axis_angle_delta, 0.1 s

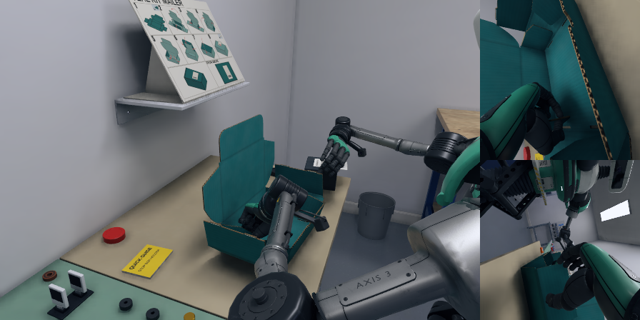R 501 -221 119, 16 76 -63, -72 53 45, 60, tips 15 9 125, 21 84 125, 4 85 125, -12 85 122, -28 87 109. L 514 112 23, 32 38 -87, -60 79 13, 0, tips 11 -35 108, 20 -48 107, 6 -46 63, -10 -43 55, -22 -42 51. Base. Camera 66 636 521, 63 -69 -37, -74 -68 1

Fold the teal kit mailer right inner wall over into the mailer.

right position: 0.1 0.0 0.0; rotation: -0.14 0.99 0.03 0.3; thumb: 0.1 0.3 0.0; index: 0.0 0.4 0.0; middle: 0.0 0.4 0.1; ring: 0.0 -0.4 0.0; little: 0.0 -0.2 0.0
left position: 0.1 0.0 -0.1; rotation: -0.93 0.08 -0.36 0.1; gripper: 0.0; thumb: 0.6 -2.5 -2.0; index: 0.3 1.3 -0.8; middle: 0.0 0.1 -0.1; ring: -0.1 0.0 0.1; little: 0.1 0.1 0.1
base: 0.0 0.0 0.0
